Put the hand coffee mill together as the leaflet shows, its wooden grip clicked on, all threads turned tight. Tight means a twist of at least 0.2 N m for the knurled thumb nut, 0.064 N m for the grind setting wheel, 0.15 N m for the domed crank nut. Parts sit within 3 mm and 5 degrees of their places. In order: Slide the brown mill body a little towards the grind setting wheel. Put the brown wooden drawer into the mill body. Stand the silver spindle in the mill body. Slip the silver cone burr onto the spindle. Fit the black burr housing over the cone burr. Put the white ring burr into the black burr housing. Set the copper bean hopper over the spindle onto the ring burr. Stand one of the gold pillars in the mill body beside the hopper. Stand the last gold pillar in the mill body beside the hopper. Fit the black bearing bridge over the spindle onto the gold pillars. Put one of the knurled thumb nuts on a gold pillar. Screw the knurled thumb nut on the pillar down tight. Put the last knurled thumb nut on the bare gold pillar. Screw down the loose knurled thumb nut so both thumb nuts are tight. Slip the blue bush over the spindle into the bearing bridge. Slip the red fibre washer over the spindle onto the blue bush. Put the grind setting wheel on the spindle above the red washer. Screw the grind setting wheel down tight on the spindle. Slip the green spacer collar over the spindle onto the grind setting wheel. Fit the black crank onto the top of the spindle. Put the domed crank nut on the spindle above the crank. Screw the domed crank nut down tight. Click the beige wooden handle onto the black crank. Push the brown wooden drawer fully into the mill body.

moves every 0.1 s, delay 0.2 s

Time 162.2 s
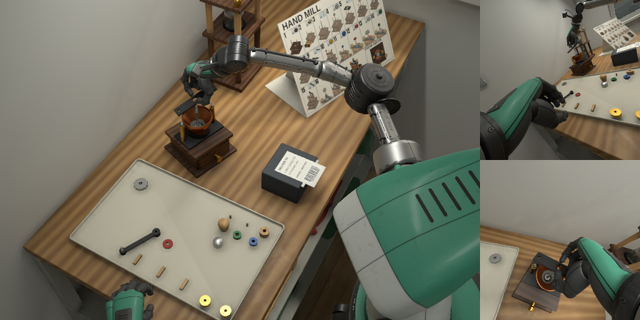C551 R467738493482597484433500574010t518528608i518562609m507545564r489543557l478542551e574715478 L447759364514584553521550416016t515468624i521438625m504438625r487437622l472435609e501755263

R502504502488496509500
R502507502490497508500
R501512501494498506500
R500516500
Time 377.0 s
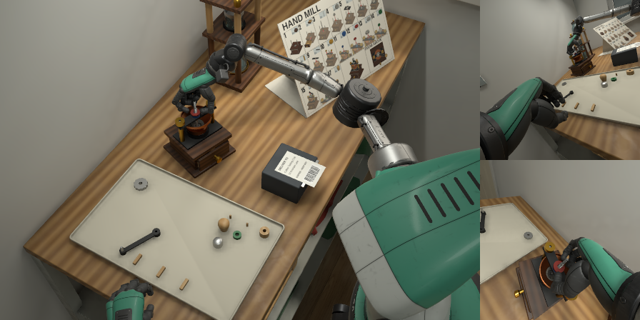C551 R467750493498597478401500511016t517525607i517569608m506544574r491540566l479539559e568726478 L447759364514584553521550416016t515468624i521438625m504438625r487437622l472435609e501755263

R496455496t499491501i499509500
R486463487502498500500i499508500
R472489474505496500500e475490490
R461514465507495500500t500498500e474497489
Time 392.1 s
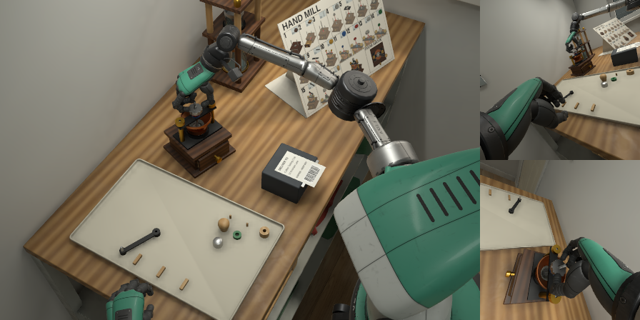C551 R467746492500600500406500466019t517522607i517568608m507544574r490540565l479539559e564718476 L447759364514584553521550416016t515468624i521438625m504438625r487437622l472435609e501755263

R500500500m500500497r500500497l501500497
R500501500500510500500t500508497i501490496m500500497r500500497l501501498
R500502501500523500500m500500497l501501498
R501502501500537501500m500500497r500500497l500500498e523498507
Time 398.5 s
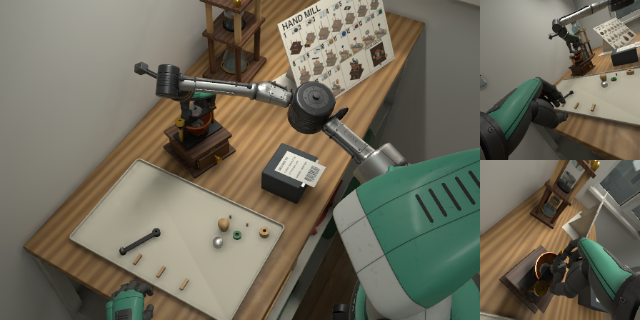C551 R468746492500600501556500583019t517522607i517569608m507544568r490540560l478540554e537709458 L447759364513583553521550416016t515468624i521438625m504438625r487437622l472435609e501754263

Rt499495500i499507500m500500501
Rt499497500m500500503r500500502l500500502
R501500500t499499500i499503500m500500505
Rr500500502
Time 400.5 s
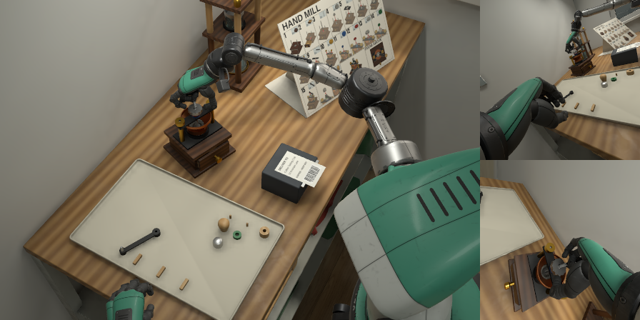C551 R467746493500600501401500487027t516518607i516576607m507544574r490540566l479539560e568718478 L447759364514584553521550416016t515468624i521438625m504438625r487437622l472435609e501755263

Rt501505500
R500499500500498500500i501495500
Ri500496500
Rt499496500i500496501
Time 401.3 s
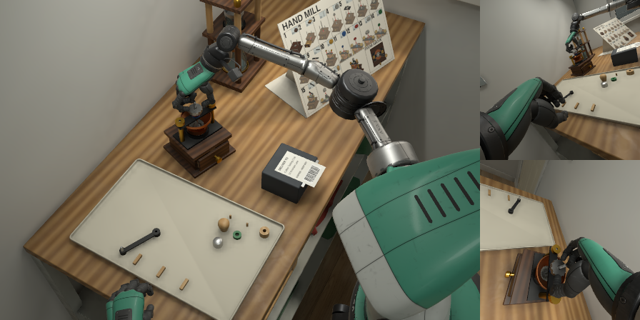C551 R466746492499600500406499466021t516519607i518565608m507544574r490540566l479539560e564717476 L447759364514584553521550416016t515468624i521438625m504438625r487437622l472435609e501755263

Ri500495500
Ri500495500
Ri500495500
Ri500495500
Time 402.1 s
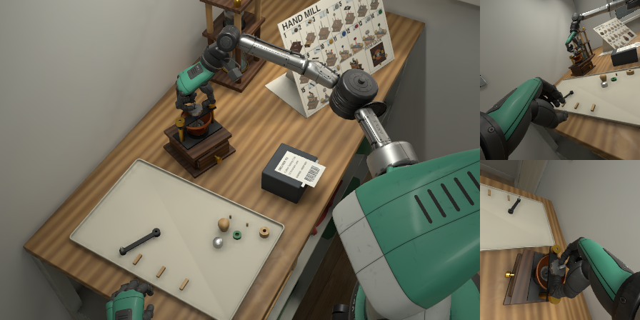C551 R466746492499600500406499466015t516519607i519554608m507544574r490540566l479539560e564717476 L447759364514584553521550416016t515468624i521438625m504438625r487437622l472435609e501755263

Rt501506499i501497498m500500499r500501499l500500498
Rt501508498i501494496m500500497r500500497l500500497
Rt500507499
Rt500506499i501492497m500500497r500500497l501500497
Rt500505499i501492497m500500497r500500497
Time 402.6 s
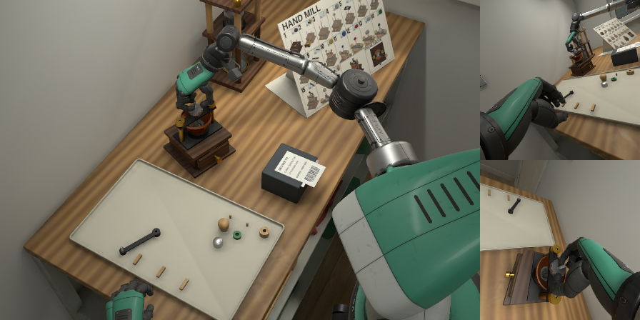C551 R466746492499600500406499466006t517527605i519552606m507544571r491540563l479539557e564717476 L447759364514584553521550416016t515468624i521438625m504438625r487437622l472435609e501755263

Rt501504499i502492497m500500497r500500497l501501498
R503500501t501504499i502492496m500500497r500500497l500500498
Rt501504499i502491495m500500497l500500498
R503501501500501500500m500500497r499501497l500500498
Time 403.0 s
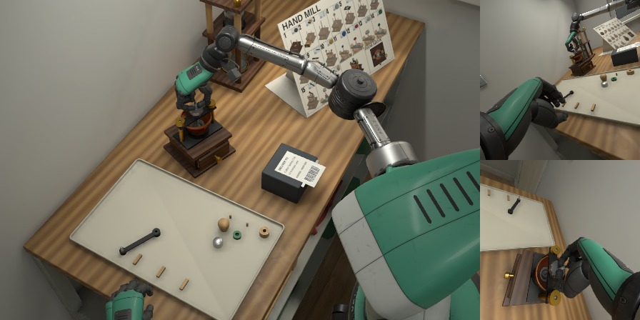C551 R466746492499600500406499466001t517532605i519550607m507544568r491540560l479540554e564717476 L447759364514584553521550416016t515468624i521438625m504438625r487437622l472435609e501755263

R503502501500511500500m500500497l500501498
R503504502500524500500
R503504502500539500500m500501498r500501499l500501499
R503504502500549500500
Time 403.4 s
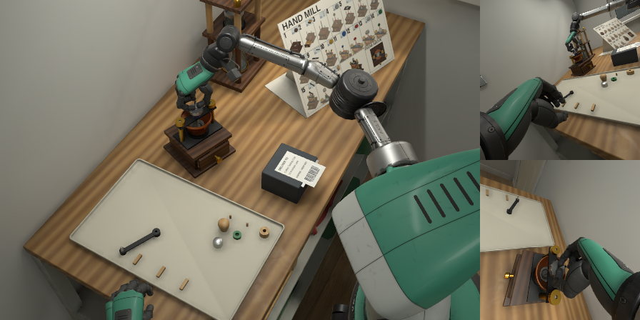C551 R466746492499600500403499475000t517533606i519551608m507544564r490540557l479540552e567717477 L447759364514584553521550416016t515468624i521438625m504438625r487437622l472435609e501755263

R503503501500555500500
R504503501500557500500r500502499l500501499e498493498
R503503500500558500500e486488494
R504503500500558500500
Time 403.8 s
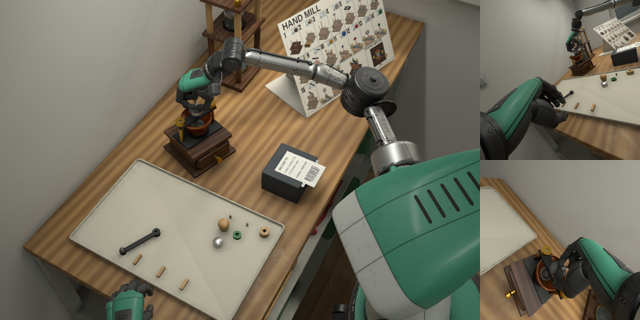C551 R466746493500600500409500542000t517533606i519551608m507545563r490541557l478541552e570716478 L447759364514584553521550416016t515468624i521438625m504438625r487437622l472435609e501755263

R504503499501558500500
R503501499501558500500t500504498i501495497e458488480
R503501498501558500500t500504499i500498499
R503501498500558500500t500504499e451492469
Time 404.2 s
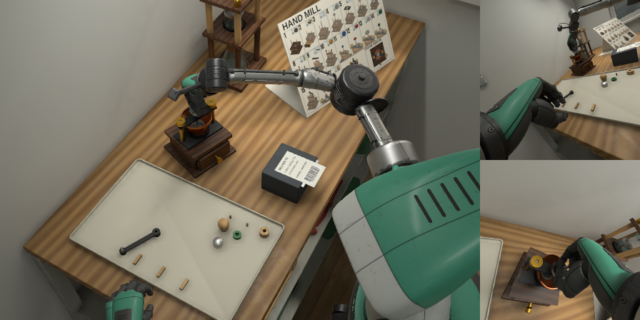C551 R467747493500600500467500594000t518534604i520546605m507545562r490543556l478542551e557710472 L447759364514584553521550416016t515468624i521438625m504438625r487437622l472435609e501755263

R502502497500549500500t500504498
R502502497501528499500t500504498
hold
hold
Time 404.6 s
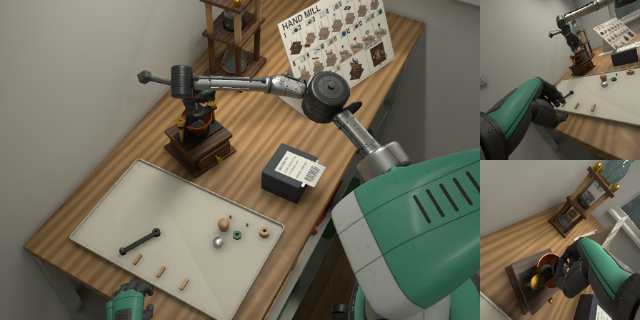C551 R467746493500600500538500593000t518536605i520547606m507546562r490543556l478542551e541708462 L447759364514584553521550416016t515468624i521438625m504438625r487437622l472435609e501755263

R501499500500500500500
hold
hold
Ri501498498
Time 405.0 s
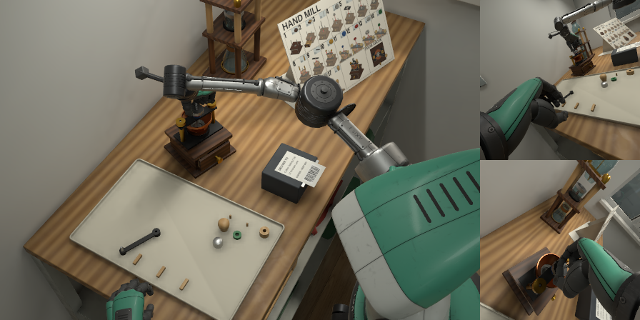C551 R467746493500600500540500591000t518536605i520547606m507545562r490543556l478542551e541709462 L447759364514584553521550416016t515468624i521438625m504438625r487437622l472435609e501755263

Rt501503498
Rt500502498
Rt500498500i499503500m500500502r500499502l500499501
Rt498489503i497516503m500497504r500498506l501498505
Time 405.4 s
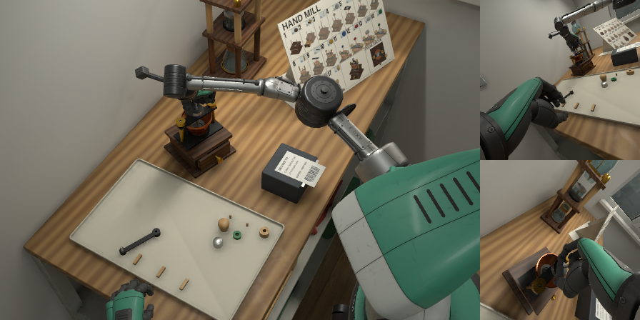C551 R467746493500600500540500591000t518537604i522547605m507545563r490543556l478542551e541709462 L447759364514584553521550416016t515468624i521438625m504438625r487437622l472435609e501755263

Rt498482503i496527503m499499509
Rt499484502i497527502m499499506r500499507l501498507
Ri497516499m500500506l500499504
Rt500497499i498505499m500500505r500499503l500500503
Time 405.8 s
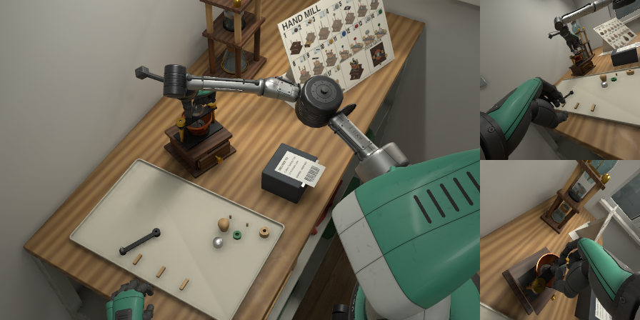C551 R467746493500600500540500591022t516521607i518572608m506543569r490541562l479539556e541708462 L447759364514584553521550416016t515468624i521438625m504438625r487437622l472435609e501755263

Rm500501505r500500502
Ri500499500m500501505
Ri500499500m500502504
Ri500499500m500501503
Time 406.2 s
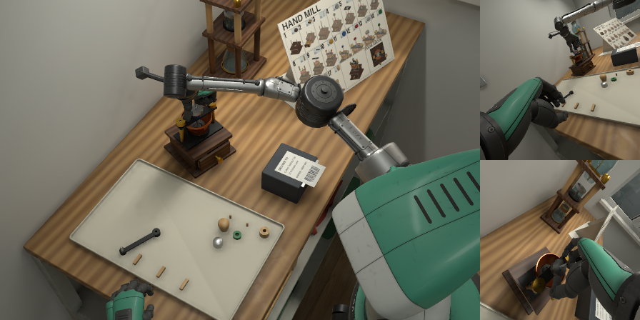C551 R467746493500600500540500591027t516518606i516577607m506543574r490540566l479539559e541709462 L447759364514584553521550416016t515468624i521438625m504438625r487437622l472435609e501755263

hold
hold
R500496499
R501491498
R501488498m500499497
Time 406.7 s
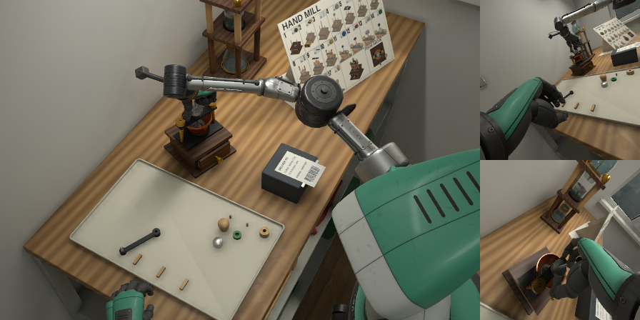C551 R467746493500600500540500591027t516518606i516576607m506544578r490540566l479539559e541708462 L447759364514584553521550416016t515468624i521438625m504438625r487437622l472435609e501755263

R501488498
R501491499m500499497
R501494500
hold
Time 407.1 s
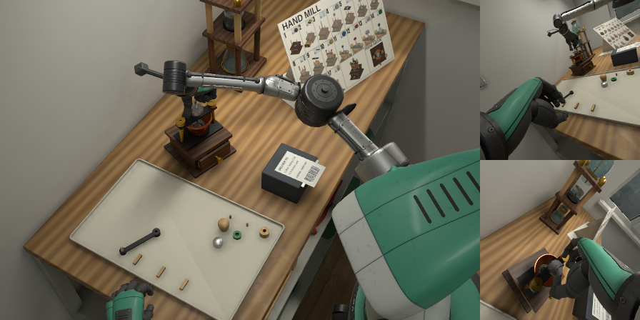C551 R467741492500600500540500592027t516518606i516576607m506543575r490540566l479539559e541707461 L447759364514584553521550416016t515468624i521438625m504438625r487437622l472435609e501755263

R500499500
hold
hold
R500502500
R500505500
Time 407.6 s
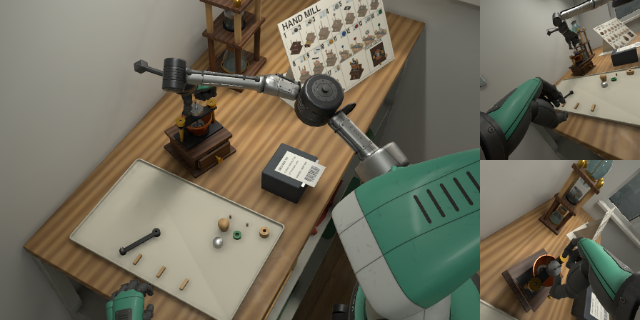C551 R467741492500600500540500592027t516518606i516576607m506543574r490540566l479539559e541707461 L447759364514584553521550416016t515468624i521438625m504438625r487437622l472435609e501755263

R501509500
R501511501
R500510501
R500507501
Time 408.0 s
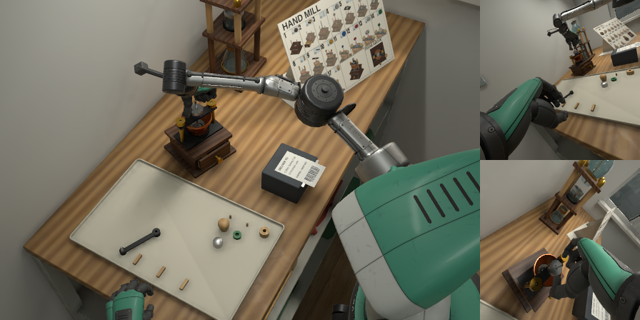C551 R468744492500600500540500591027t516518606i516576607m506543574r490540566l479539559e541708462 L447759364514584553521550416016t515468624i521438625m504438625r487437622l472435609e501755263

R500504500
hold
hold
hold
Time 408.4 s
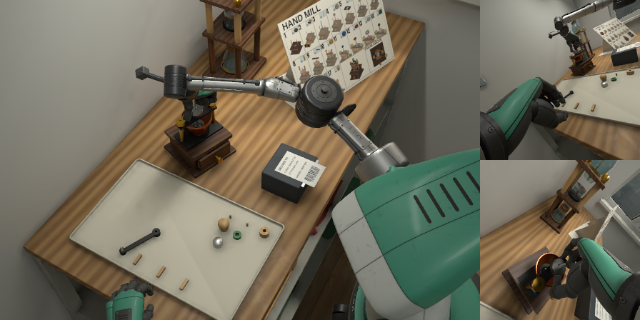C551 R467746492500600500540500592027t516518606i516576607m506543574r490540566l479539559e541709462 L447759364514584553521550416016t515468624i521438625m504438625r487437622l472435609e501755263

R500499501500487499500
R500499501500473499500
R501499502500460499500e536500524
R501499502500452500500
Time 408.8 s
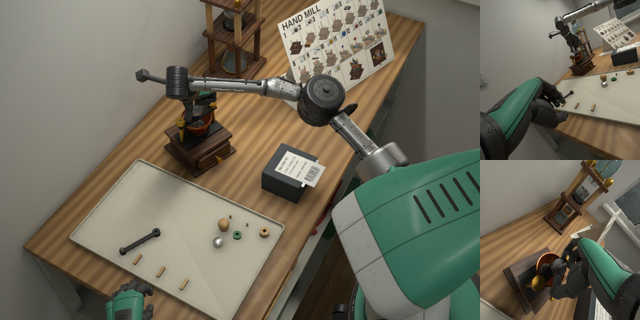C551 R467746492501600500524499597027t516518606i516576607m506543574r490540566l479539559e545709465 L447759364514584553521550416016t515468624i521438625m504438625r487437622l472435609e501755263

R500499501500448500500
R500500500500447500500
R499500501500447499500e537512515
R499500501500447499500
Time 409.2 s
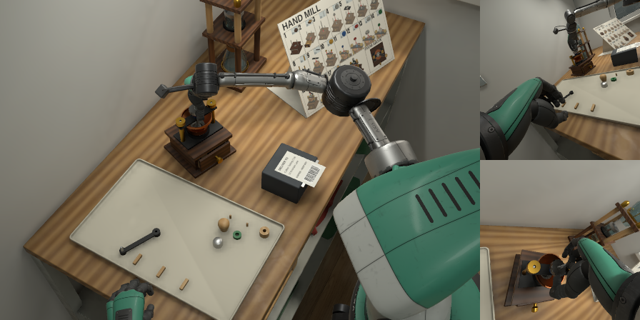C551 R467746493501600501455500589027t516518606i516576607m506543574r490540566l479539559e562712475 L447759364514584553521550416016t515468624i521438625m504438625r487437622l472435609e501755263

R499500500500447500500
R500499500499447501500
R500500501499447500500e502506502
R499500501499446500500
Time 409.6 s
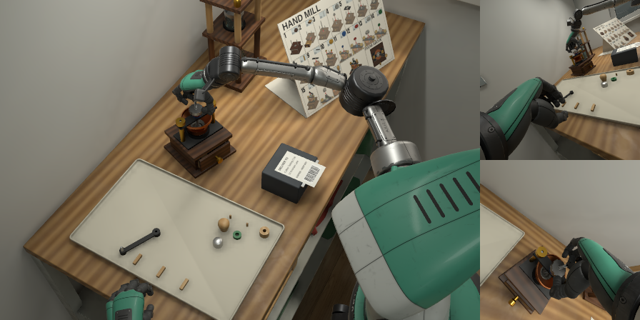C551 R467746493501600502406500534027t516518606i516576607m506543574r490540566l479539559e571717478 L447759364514584553521550416016t515468624i521438625m504438625r487437622l472435609e501755263

R498500499499446500500
R499501499500448500500
R499500499500455500500e461496484
R500500498500464500500t500502500i500497500
